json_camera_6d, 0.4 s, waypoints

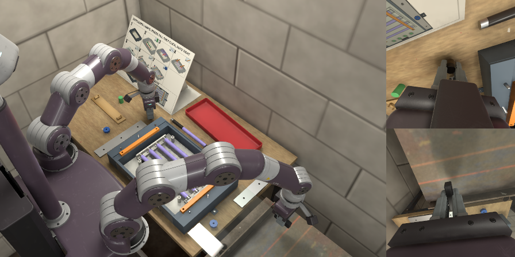R 291 295 1227, -1 66 75, -72 51 -47, 14. L -191 -63 1680, 0 67 75, 24 72 -65, 20. Base. Camera 1241, -1 -66 -75
{"right": {"position": [0.291, 0.295, 1.227], "rotation": [0.695, 0.542, -0.472, -0.719, 0.515, -0.467], "gripper": 0.014}, "left": {"position": [-0.191, -0.063, 1.680], "rotation": [0.970, -0.181, 0.161, 0.242, 0.724, -0.645], "gripper": 0.020}, "base": [0.000, 0.000, 0.000]}

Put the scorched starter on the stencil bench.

{"right": {"position": [0.290, 0.294, 1.225], "rotation": [0.695, 0.543, -0.471, -0.719, 0.503, -0.480], "gripper": 0.007}, "left": {"position": [-0.191, -0.062, 1.681], "rotation": [0.970, -0.186, 0.154, 0.241, 0.724, -0.646], "gripper": 0.034}, "base": [0.000, 0.000, 0.000]}
